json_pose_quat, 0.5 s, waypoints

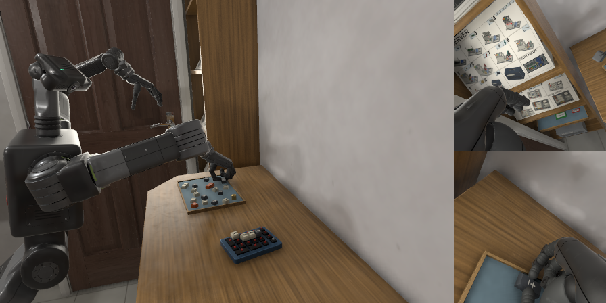R 598 -32 10, 0 0 -100, 93 -37 0, 5, tips 18 33 106, 19 61 108, 7 44 69, -10 40 61, -21 39 55. L 407 275 310, 0 0 -100, -100 0 0, 96, tips 15 12 123, 21 -106 124, 4 -106 125, -13 -107 122, -28 -104 102. Base. Camera 118 -959 451, 46 84 -29, 87 -49 -5
{"right": {"position": [0.598, -0.032, 0.010], "rotation": [0.001, 0.827, 0.562, -0.001], "gripper": 0.005, "thumb": [0.018, 0.033, 0.106], "index": [0.019, 0.061, 0.108], "middle": [0.007, 0.044, 0.069], "ring": [-0.010, 0.040, 0.061], "little": [-0.021, 0.039, 0.055]}, "left": {"position": [0.407, 0.275, 0.310], "rotation": [0.001, 0.708, -0.707, 0.000], "gripper": 0.096, "thumb": [0.015, 0.012, 0.123], "index": [0.021, -0.106, 0.124], "middle": [0.004, -0.106, 0.125], "ring": [-0.013, -0.107, 0.122], "little": [-0.028, -0.104, 0.102]}, "base": [0.000, 0.000, 0.000]}

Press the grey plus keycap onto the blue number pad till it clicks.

{"right": {"position": [0.595, -0.040, 0.032], "rotation": [0.000, 0.817, 0.576, 0.002], "gripper": 0.000, "thumb": [0.019, 0.043, 0.101], "index": [0.020, 0.051, 0.103], "middle": [0.007, 0.044, 0.064], "ring": [-0.010, 0.041, 0.057], "little": [-0.021, 0.040, 0.052]}, "left": {"rotation": [0.001, 0.708, -0.707, 0.001]}}
